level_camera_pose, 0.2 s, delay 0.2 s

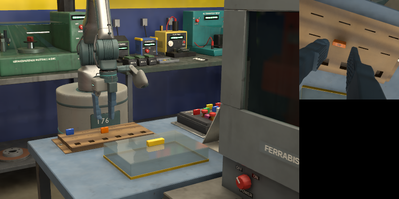R -152 421 1472, 1 100 1, 88 -1 48, 36. Base. Camera 499, 0 24 97, 100 0 0
R462605618501600501588499548036 B500500500

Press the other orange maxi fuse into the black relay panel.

R461610617500600500588500548036
